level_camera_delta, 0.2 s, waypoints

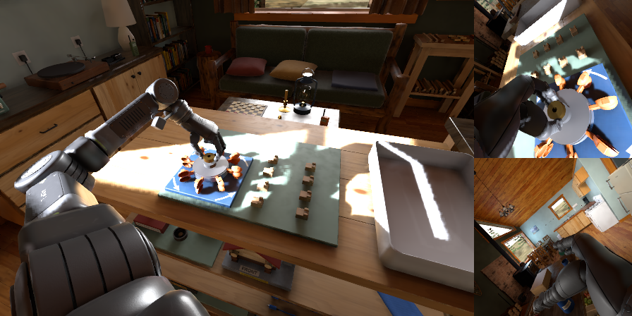R 493 -68 -124, 73 9 68, 68 -24 -70, 96, tips 15 -12 123, 21 106 124, 4 106 125, -13 107 122, -28 104 102. L -106 442 545, 0 100 0, -100 0 6, 27, tips 13 -27 124, 23 -71 125, 5 -68 125, -10 -40 59, -21 -40 54. Base. Head 49 38. Camera 533, -3 64 77, 100 4 0

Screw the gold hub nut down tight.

R501500499500500500500 L498499499500581501486t504489497i499508498m500505498r500499498l500499498 B500500500 E496499
